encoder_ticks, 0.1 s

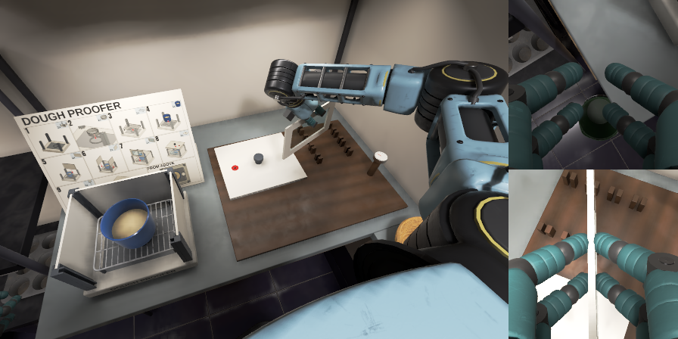R joints 85 63 -98 94 -129 95 25, 509 -479 202, 9 -64 -77, -99 -14 0, 0, tips 18 -9 130, 19 6 130, -19 7 130, -19 -8 131. L joints 5 79 -28 103 -91 45 -126, 461 363 90, 36 -33 -87, -71 -70 -3, 16, tips 19 16 131, 19 -16 131, -19 -16 131, -19 16 131. Torso joints 866. Base. Head -32 52. Camera 118 -39 659, 53 -33 -79, -52 -85 0
3021,2767,928,3116,578,3126,2338,0,18,-9,130,19,6,130,-19,7,130,-19,-8,131,2110,2945,1726,3218,1018,2555,615,16,19,16,131,19,-16,131,-19,-16,131,-19,16,131,866,0,0,2048,1689,2636

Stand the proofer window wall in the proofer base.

3035,2741,935,3183,561,3118,2290,0,18,8,122,19,-20,114,-19,-19,114,-19,17,115,2109,2946,1726,3218,1019,2555,614,16,19,16,131,19,-16,131,-19,-16,131,-19,17,131,866,0,0,2048,1690,2635
